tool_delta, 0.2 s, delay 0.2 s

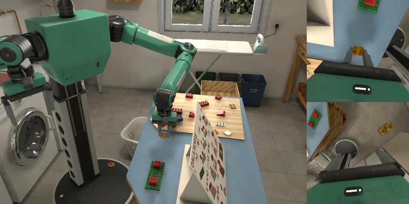R -385 428 671, 0 100 0, -71 0 -71, 110. L 41 758 985, 0 100 1, -98 0 18, 31. Base. Camera 840, -1 50 86, 100 2 0

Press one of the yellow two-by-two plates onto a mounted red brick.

R500500500500500500500 L624506499500501500470 B500500500
